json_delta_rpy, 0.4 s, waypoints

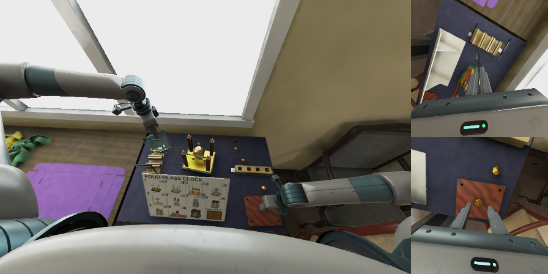R 265 -298 867, 0 0 -100, 9 -100 0, 50. L 504 268 1102, 0 0 -100, 82 58 0, 5. Base. Camera 128 5 1636, 58 4 -81, 7 -100 0

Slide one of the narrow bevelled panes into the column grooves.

{"right": {"position": {"x": 0.0, "y": -0.3, "z": -0.4}}, "left": {"position": {"x": 18.7, "y": -64.2, "z": 69.9}, "rotation": {"roll": -0.4, "pitch": 0.2, "yaw": 22.5}, "grip": 0.00}, "base": {"forward": 0.1, "left": 0.1, "turn_left": 0.0}}
